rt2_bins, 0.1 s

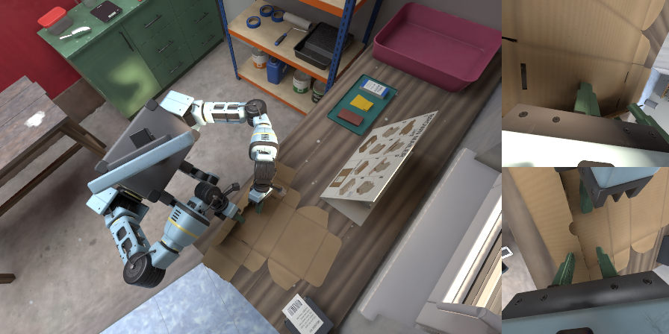R 542 -68 880, 42 -4 -91, 90 -10 43, 41. L 594 5 836, 9 -54 -84, -14 -84 53, 0. Base. Camera 786 -182 1841, -28 32 -91, 88 45 -12

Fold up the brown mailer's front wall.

0 128 128 128 128 128 128 161 128 128 128 128 128 128 255 128 128 128
